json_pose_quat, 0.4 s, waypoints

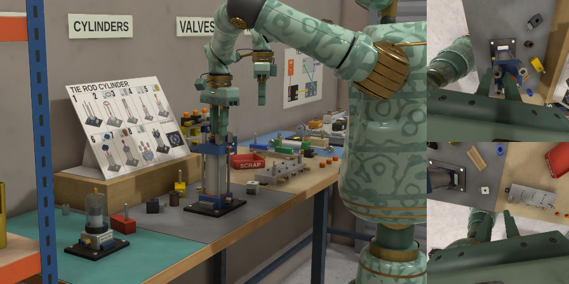R 420 -201 280, -1 0 -100, 20 -98 0, 25. L 471 63 228, 1 0 -100, 86 -51 1, 25. Base. Camera -17 1530 506, 32 -93 -20, -95 -33 0
{"right": {"position": [0.420, -0.201, 0.280], "rotation": [0.001, -0.995, -0.102, 0.005], "gripper": 0.025}, "left": {"position": [0.471, 0.063, 0.228], "rotation": [0.001, 0.869, 0.495, 0.005], "gripper": 0.025}, "base": [0.000, 0.000, 0.000]}

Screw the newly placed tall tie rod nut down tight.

{"right": {"position": [0.420, -0.201, 0.281]}, "left": {"rotation": [0.001, 0.866, 0.500, 0.005], "gripper": 0.007}}
